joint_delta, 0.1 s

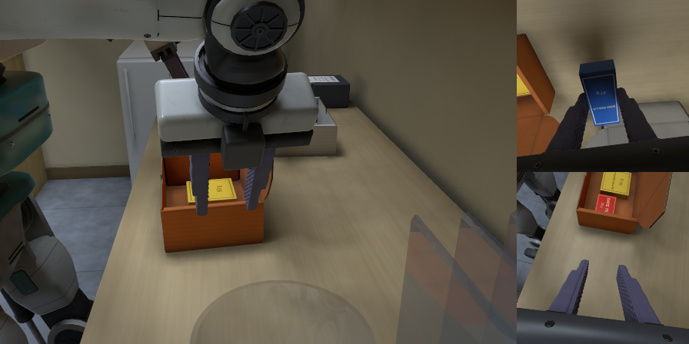R joints 110 61 -112 76 -48 86 -89, 482 -316 164, -9 52 -85, 98 18 0, 44. L joints 114 48 -108 138 -104 82 -81, 398 185 131, 40 7 -91, -14 99 1, 43. Torso joints 367. Base. Camera 503 -768 401, 3 91 -41, 100 -3 0

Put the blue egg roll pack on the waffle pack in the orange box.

R500500500499501501500500 L486354522437521498583498 B500500500
